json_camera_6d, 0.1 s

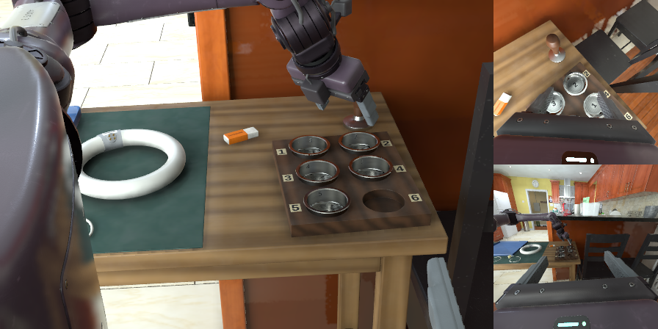R 177 66 409, 9 -45 89, 98 -10 -15, 110. L 159 -89 1094, 41 50 76, 74 31 -60, 85. Camera 596, -5 -86 -51
{"right": {"position": [0.177, 0.066, 0.409], "rotation": [-0.161, -0.888, -0.431, 0.983, -0.104, -0.152], "gripper": 0.110}, "left": {"position": [0.159, -0.089, 1.094], "rotation": [0.536, -0.809, 0.242, 0.738, 0.310, -0.599], "gripper": 0.085}}

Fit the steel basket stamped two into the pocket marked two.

{"right": {"position": [0.177, 0.066, 0.409], "rotation": [-0.161, -0.888, -0.431, 0.983, -0.104, -0.153], "gripper": 0.110}, "left": {"position": [0.141, -0.093, 1.071], "rotation": [0.538, -0.807, 0.244, 0.738, 0.311, -0.598], "gripper": 0.085}}
